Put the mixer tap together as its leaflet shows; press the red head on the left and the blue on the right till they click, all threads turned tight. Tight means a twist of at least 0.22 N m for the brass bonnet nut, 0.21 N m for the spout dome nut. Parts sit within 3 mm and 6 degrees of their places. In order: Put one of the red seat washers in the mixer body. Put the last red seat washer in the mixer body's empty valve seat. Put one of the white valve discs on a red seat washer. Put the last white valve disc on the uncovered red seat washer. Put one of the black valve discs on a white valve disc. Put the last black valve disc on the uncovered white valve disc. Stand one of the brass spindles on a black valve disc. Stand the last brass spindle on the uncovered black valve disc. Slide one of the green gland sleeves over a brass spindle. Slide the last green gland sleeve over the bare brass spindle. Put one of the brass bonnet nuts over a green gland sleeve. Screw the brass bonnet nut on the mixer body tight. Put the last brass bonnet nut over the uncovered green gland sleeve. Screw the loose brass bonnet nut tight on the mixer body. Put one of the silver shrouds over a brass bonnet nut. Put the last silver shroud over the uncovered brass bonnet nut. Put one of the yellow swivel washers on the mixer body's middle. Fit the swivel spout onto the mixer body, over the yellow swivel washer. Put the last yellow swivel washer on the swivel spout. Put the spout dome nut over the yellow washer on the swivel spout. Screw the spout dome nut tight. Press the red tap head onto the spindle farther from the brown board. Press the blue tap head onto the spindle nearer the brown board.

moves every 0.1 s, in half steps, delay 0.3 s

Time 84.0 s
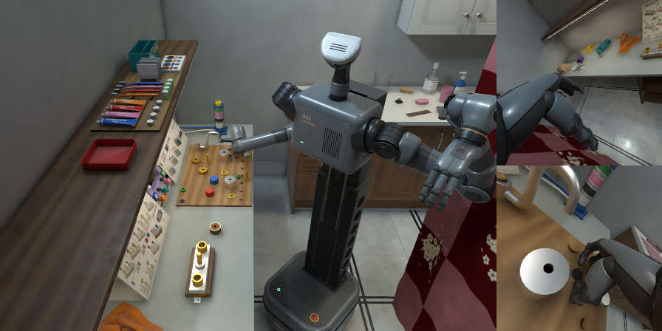C537 R481789656500600500499500600018t517523607i526570609m506544575r487540567e568719615 L621655425499600500568501573096t517513622i529394623m506393625r482393621e677684466

R500502500
Ri500501501
R500504500
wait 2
Rt500501500
Rt501503500i500498500m500500499r500500499
Rt501504499i500496499m500500497r500500497
hold
Rm500500497r500500497
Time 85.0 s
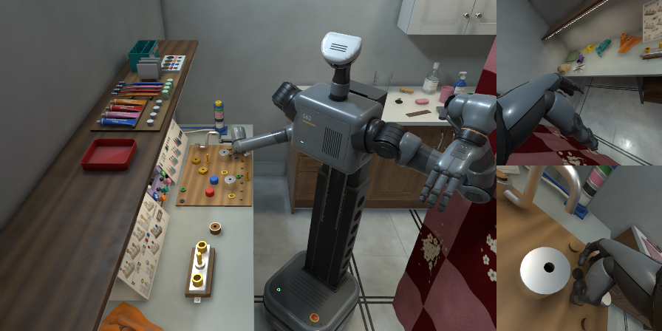C537 R481789656500600500498500600017t517523607i526570609m506544575r487540567e568719615 L621655425499600500568501573096t517513622i529394623m506393625r482393621e677684466

Rt500502500i500498500m500500497r500500497
Rm500500497r500500497
Rt500502500i500498500m500500497r500500497
Rt500502500i500498500m500500497r500500497
